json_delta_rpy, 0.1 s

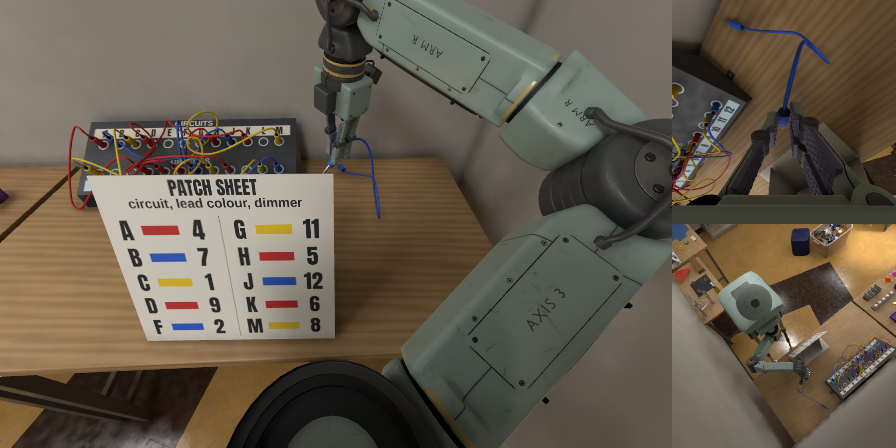R 698 -19 1036, 15 7 -99, -75 -65 -16, 15. Base. Head -2 47. Camera 236 -3 1312, 68 -2 -73, -3 -100 0

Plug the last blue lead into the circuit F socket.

{"arm": {"position": {"x": 0.7, "y": -7.6, "z": 17.3}, "rotation": {"roll": -2.7, "pitch": -4.8, "yaw": 0.8}, "grip": 0.00}}
